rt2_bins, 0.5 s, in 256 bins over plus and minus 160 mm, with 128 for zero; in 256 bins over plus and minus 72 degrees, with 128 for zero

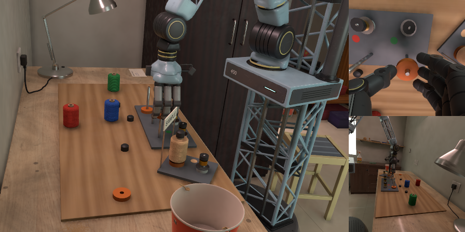R 561 41 128, 0 1 -100, 29 96 1, 40, tips 0 -32 175, 30 26 177, 0 32 179, -30 25 178. Camera 1171 1009 623, -52 -75 -41, -85 52 11

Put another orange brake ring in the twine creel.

0 128 128 86 128 128 128 212 128 128 128 128 128 128 128 128 128 128 128 128
